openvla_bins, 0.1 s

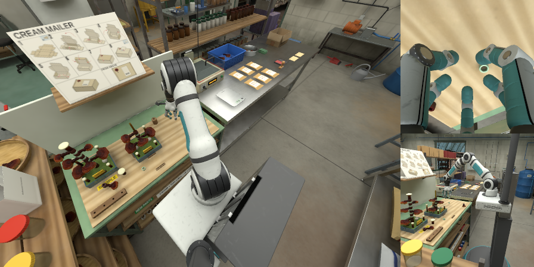R -194 -135 1000, -2 59 80, 76 -51 39, 48, tips 0 -32 147, 30 -10 147, 19 26 147, -19 26 147, -30 -10 147. Base. Camera 856, 0 -58 -81

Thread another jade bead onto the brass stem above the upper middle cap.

137 128 143 128 129 127 77 128 128 128 128 128 128 128 128 128 128 128 128 128 128 128 128 128 128
